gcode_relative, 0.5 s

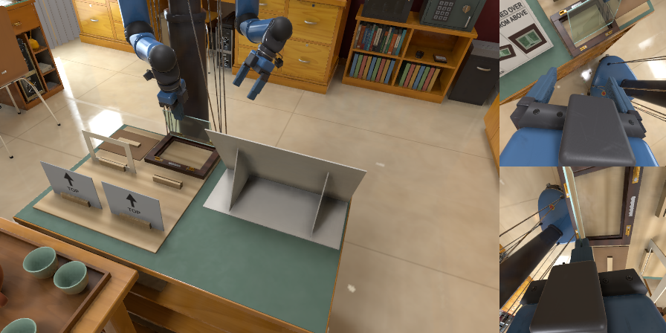R 427 -123 157, -18 14 -97, 77 -60 -22, 1. L 415 108 222, 11 -55 -83, -98 -20 0, 94. Base. Camera 1388 -208 772, -70 26 -66, 30 95 5

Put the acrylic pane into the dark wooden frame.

T1 G91 G1 X-11.3 Y-1.4 Z-17.1 A3.3 B-2.6 C-0.9 S0.2
